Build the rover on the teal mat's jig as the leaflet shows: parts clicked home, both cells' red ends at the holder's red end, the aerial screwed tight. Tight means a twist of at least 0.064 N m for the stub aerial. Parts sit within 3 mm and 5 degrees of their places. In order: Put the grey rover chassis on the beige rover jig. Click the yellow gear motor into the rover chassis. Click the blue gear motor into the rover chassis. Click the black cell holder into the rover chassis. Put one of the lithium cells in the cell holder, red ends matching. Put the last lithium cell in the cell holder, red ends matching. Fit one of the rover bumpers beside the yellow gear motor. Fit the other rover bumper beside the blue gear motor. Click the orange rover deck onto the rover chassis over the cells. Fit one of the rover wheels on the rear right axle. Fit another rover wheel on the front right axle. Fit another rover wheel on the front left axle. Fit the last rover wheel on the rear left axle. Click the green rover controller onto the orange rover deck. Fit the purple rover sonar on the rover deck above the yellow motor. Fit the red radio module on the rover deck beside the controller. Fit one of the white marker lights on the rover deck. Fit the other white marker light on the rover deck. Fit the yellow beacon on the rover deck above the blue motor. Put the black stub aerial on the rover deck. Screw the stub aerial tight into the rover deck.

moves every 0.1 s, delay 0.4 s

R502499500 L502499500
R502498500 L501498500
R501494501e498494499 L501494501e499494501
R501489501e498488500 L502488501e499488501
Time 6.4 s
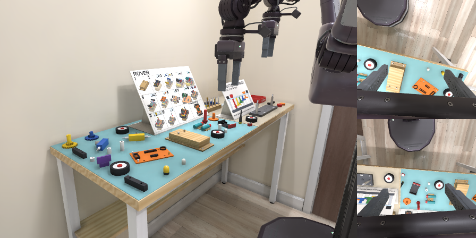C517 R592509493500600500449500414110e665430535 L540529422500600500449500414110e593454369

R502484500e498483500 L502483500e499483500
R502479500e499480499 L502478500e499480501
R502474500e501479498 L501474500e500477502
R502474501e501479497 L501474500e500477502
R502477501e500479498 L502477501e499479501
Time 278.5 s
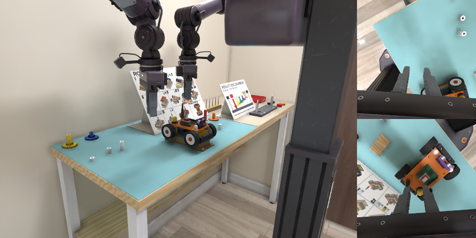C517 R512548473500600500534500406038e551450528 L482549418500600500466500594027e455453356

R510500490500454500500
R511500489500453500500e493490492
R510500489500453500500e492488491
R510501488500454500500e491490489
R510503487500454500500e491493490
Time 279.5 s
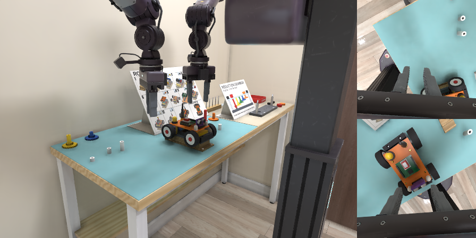C517 R521549461500600500589500546055e544440520 L482549418500600500466500594027e455452356

R502515500
R502506500
R501501500
hold
hold
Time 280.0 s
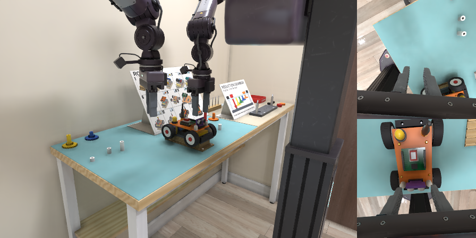C517 R523560458500600500564500577055e539444515 L482549418500600500466500594027e455452356

R501504500
R501509501
R502511500
R502510500
R501506500501500501500
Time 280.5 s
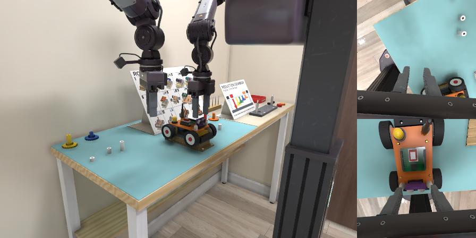C517 R523561458500600500565500576055e539446515 L482549418500600500466500594027e455452356

hold
hold
R502499500500500500491
hold
hold
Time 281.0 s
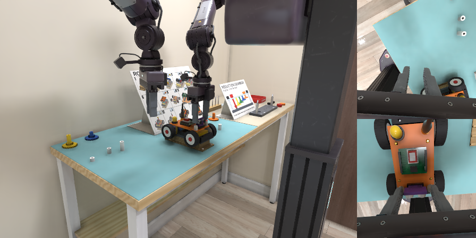C517 R523566458500600500565500576055e537450514 L482549418500600500466500594027e455452356

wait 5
R501499501500500500508 L501499500500500500540
L501499500500500500540
L501499500500500500540
R502500500 L502499501500500500540
L502499501500500500540
